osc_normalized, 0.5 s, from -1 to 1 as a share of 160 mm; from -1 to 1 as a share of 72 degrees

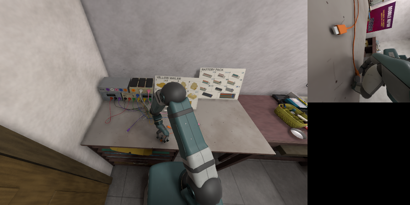R 324 134 1, -52 26 -81, -49 -87 4, 2, tips 18 34 106, 18 58 107, 6 44 66. Base. Camera 19 176 757, 68 3 -74, 4 -100 0

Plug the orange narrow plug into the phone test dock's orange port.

[-0.006, 0.000, 0.012, 0.061, 0.141, 0.058, 0.99, 0.000, 0.000, 0.000, 0.000, 0.000, 0.000, 0.000, 0.000, 0.000, 0.000, 0.000, 0.000]
